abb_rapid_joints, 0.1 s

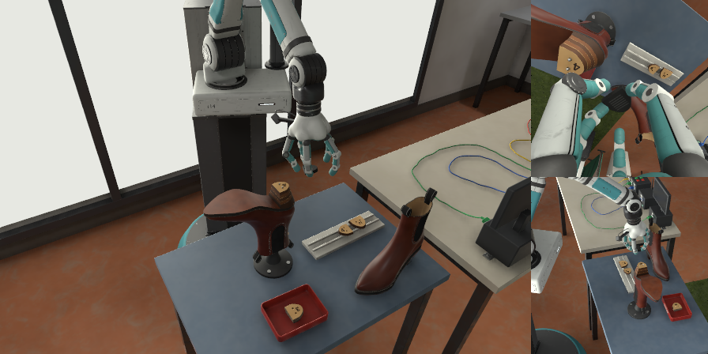R joints -26 15 114 0 42 -64, 515 223 329, 13 7 -99, 1 100 7, 87, tips 0 -34 147, 25 -6 151, 34 48 147, -36 50 147, -25 -5 151. Torso joints 748. Base. Camera 1348 49 951, -79 5 -62, 7 100 0
MoveAbsJ [-25.9,15.2,114.2,0.3,41.8,-63.6], vmax, fine, tool0;
g_MoveTo 87.4;
Set_thumb [0.0,-34.2,146.9];
Set_index [24.7,-6.3,150.5];
Set_middle [34.5,48.1,146.8];
Set_ring [-36.4,49.8,146.6];
Set_little [-24.8,-5.4,150.5];
Set_torso [747.7];
Set_base [0.0,0.0,0.0];

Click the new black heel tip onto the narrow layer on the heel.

MoveAbsJ [-21.2,17.8,109.1,0.1,50.2,-82.7], vmax, fine, tool0;
g_MoveTo 87.2;
Set_thumb [0.0,-34.1,146.8];
Set_index [10.4,-5.1,145.2];
Set_middle [34.4,47.7,146.7];
Set_ring [-36.1,49.1,147.0];
Set_little [-10.0,-4.4,145.0];
